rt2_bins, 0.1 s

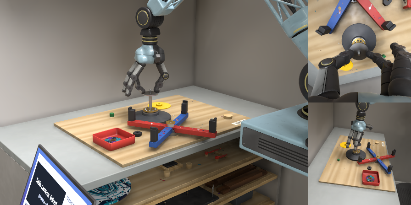R 739 131 142, -1 1 -100, 35 94 0, 34, tips 0 -28 176, 30 95 176, 0 29 178, -30 95 176. Camera -524 1038 559, 77 -57 -29, -59 -81 0

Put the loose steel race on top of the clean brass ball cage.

0 128 128 128 128 128 128 223 128 128 128 128 128 128 128 128 128 128 128 128
